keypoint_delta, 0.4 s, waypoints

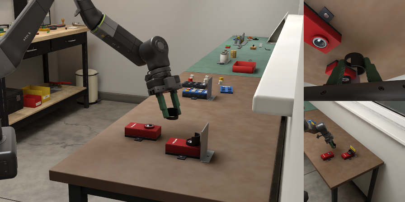R 72 410 1296, 27 89 -37, 81 0 59, 40. Base. Camera 1341, 0 27 96, 100 -1 0

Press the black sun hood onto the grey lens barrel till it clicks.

R495488504452500507455500452 B500500500
